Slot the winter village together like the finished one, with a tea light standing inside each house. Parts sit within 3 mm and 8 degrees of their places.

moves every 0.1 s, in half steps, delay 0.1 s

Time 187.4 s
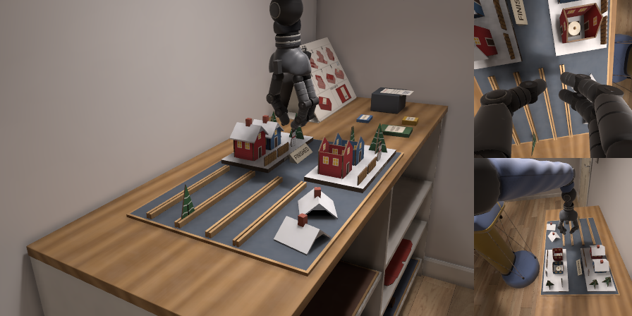C521 R530581521506600500568496427021t500478677i515521678m485521678e618455565

R409502436500520500500e407516453
R411506437500520500500e412524453
R413508438500522500500e411520446
R410508438500522500500e409496431
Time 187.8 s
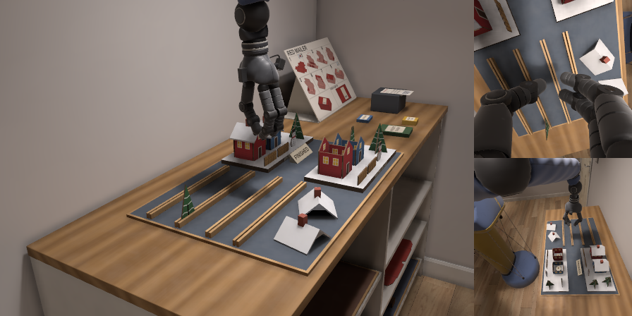C521 R510583508508600499556495417021t500478677i515521678m485521678e598457554

R410510438500520500500e413498429
R413510438500520500500e416514430
R413514438500522500500
R412518439500522500500
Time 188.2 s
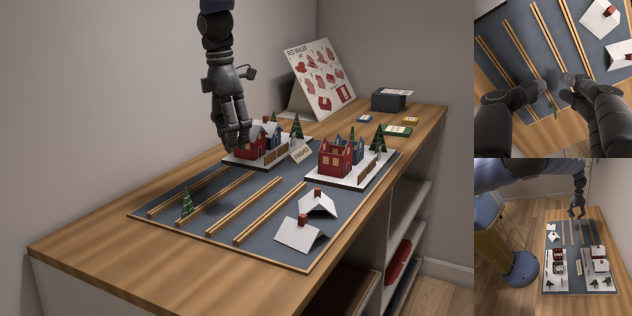C521 R491586495509600497542494409021t500478677i515521678m485521678e579458540

R414524440500522500500
R417532442500522500500
R423538445500520500500
R440548456500518500500e445552436
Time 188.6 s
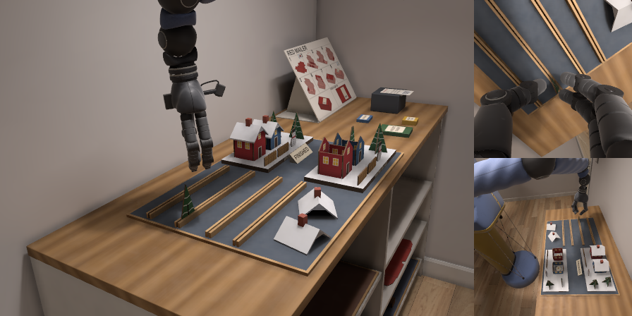C521 R473592483510599495526493404021t500478677i515521678m485521678e563467525

R461556471500514500500
R484548487
R497536496501502503500
R502516501
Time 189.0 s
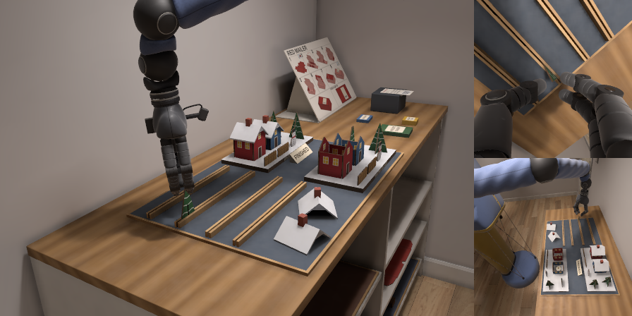C521 R465603478510599494519493402021t500478677i515521678m485521678e555476515

hold
R502498496
hold
Rt500504500i500495500m500497501
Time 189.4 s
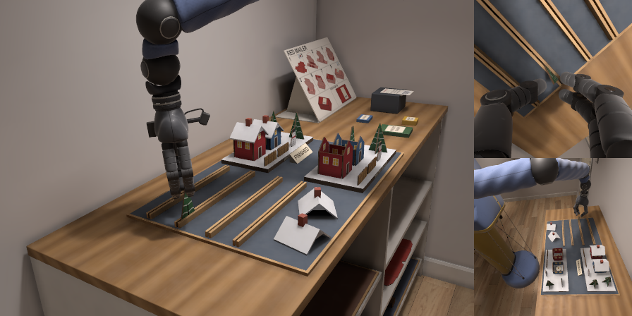C521 R466604478509599495519493402021t500478677i515521678m485521678e555478515

Rt500505500i500494500m500496501
Rt500505500i500494500m500496500
Rt500505500i500494500m500494500
Rt500505500i500494500m500494500
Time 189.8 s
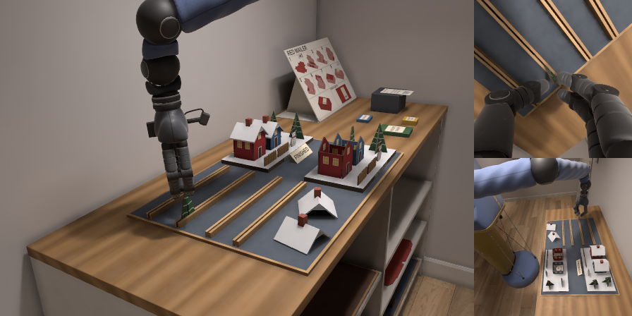C521 R466604478509599495519493402011t500483677i515515679m485517678e555478515

Rt500505500i500494500m500495500
Rt500505500i500494500m500494500
Rt500505500m500494500
Rt500502499i500497499m500498499
